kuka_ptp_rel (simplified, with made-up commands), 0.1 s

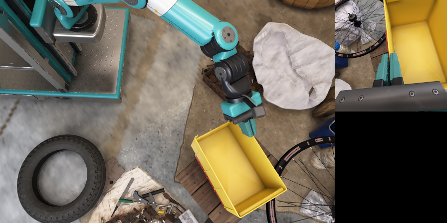R joints 27 51 65 28 13 -167, 807 -527 588, 40 -71 -58, -86 -50 3, 3. Torso joints 207. Camera 579 -689 1229, 0 31 -95, 100 5 1

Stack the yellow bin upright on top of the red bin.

PTP_REL {A1 0.14, A2 1.66, A3 -1.27, A4 -0.81, A5 -0.70, A6 -0.36}
GRIP(0.0)
